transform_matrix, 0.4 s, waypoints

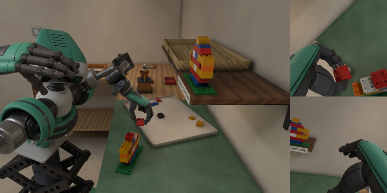R 404 -440 464, 58 42 -70, 80 -12 59, 96, tips 15 -12 123, 21 106 124, 4 106 125, -13 107 122, -28 104 102. L 508 -40 153, 1 1 -100, -99 -11 -1, 26, tips 15 -25 124, 23 -66 125, 6 -66 125, -10 -42 56, -22 -42 51. Base. Camera 683 -865 621, -17 91 -39, 98 19 1
right matrix: -0.157 0.801 0.577 0.404 0.901 -0.123 0.416 -0.440 0.404 0.586 -0.703 0.464; gripper: 0.096; thumb: 0.015 -0.012 0.123; index: 0.021 0.106 0.124; middle: 0.004 0.106 0.125; ring: -0.013 0.107 0.122; little: -0.028 0.104 0.102
left matrix: 0.110 -0.994 0.012 0.508 -0.994 -0.110 0.005 -0.040 -0.004 -0.013 -1.000 0.153; gripper: 0.026; thumb: 0.015 -0.025 0.124; index: 0.023 -0.066 0.125; middle: 0.006 -0.066 0.125; ring: -0.010 -0.042 0.056; little: -0.022 -0.042 0.051
base: 0.000 0.000 0.000

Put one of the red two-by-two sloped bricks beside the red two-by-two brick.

right matrix: -0.158 0.801 0.578 0.404 0.901 -0.122 0.416 -0.441 0.403 0.586 -0.703 0.464
left matrix: -0.053 -0.998 0.013 0.476 -0.999 0.053 -0.004 -0.132 0.003 -0.013 -1.000 0.154; gripper: 0.011; thumb: 0.018 -0.055 0.113; index: 0.022 -0.051 0.120; middle: 0.006 -0.051 0.119; ring: -0.011 -0.042 0.056; little: -0.021 -0.041 0.051
